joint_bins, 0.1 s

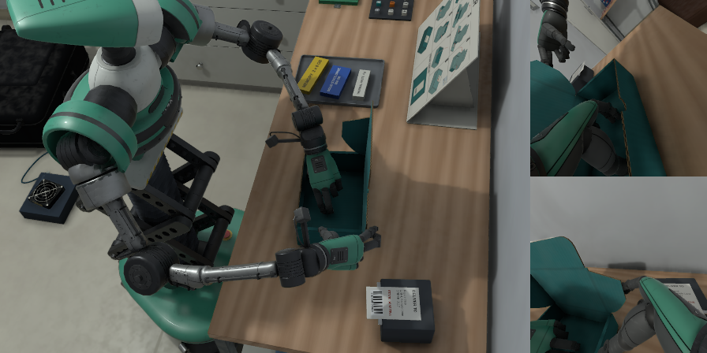R joints 41 32 -13 82 79 -68 16, 600 -171 156, -12 76 -64, 99 16 0, 96, tips 15 -12 123, 23 106 124, 7 106 125, -10 41 66, -21 39 60. L joints 55 33 -66 99 54 -55 -11, 499 4 18, 15 5 -99, -41 91 -2, 72, tips 15 -3 125, 23 -89 126, 6 -91 125, -10 -40 66, -22 -39 60. Torso joints 250. Base. Camera 744 -859 1290, -26 56 -79, 95 29 -11

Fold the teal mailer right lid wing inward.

126 129 129 131 128 128 129 255 128 128 128 128 128 128 128 128 128 128 128 128 128 128 128 128 128 128 128 128 128 128 198 128 128 128 128 128 128 128 128 128 128 128 128 128 128 128 128 128 128 128
